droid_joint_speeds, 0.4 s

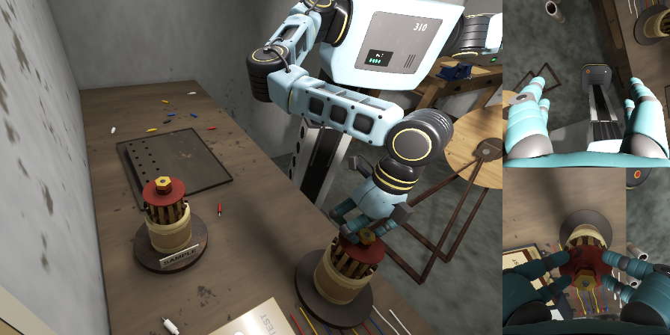R joints 69 35 -69 79 -109 95 116, 550 -197 1013, 0 0 -100, -25 97 0, 38, tips 19 -28 112, 19 27 112, -19 28 112, -19 -28 112. L joints 121 43 -94 104 -64 101 -27, 421 151 1259, 0 0 -100, 0 -100 0, 112, tips 19 66 131, 19 -66 131, -19 -66 131, -19 66 131. Torso joints 809. Base. Camera 819 -469 1390, -76 13 -63, 7 99 11

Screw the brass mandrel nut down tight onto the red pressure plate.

[0.05, 0.01, 0.02, 0.03, 0.03, 0.07, 0.02, 0.65, 0.000, 0.000, 0.000, 0.000, 0.000, 0.000, 0.000, 0.000, 0.000, 0.000, 0.006, -0.002, 0.00, 0.00, 0.00, 0.00, 0.00, 0.00, 0.00, 0.00, 0.000, 0.000, 0.000, 0.000, 0.000, 0.000, 0.000, 0.000, 0.000, 0.000, 0.000, 0.000, 0.000, 0.000, 0.000, 0.000]
